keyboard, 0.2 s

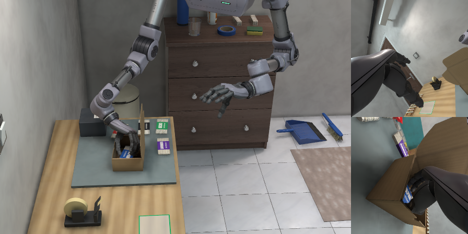R -190 1218 1641, 3 81 -59, 99 -9 -7, 43, tips 13 15 124, 23 76 126, 5 72 125, -12 66 122, -32 67 110. L 137 966 1582, -66 61 -45, 54 79 28, 96, tips 15 12 123, 26 -105 124, 5 -106 125, -16 -106 122, -40 -102 103. Base. Camera 1261, 0 54 84, 100 0 0

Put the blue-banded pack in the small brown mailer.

R> f9 x15
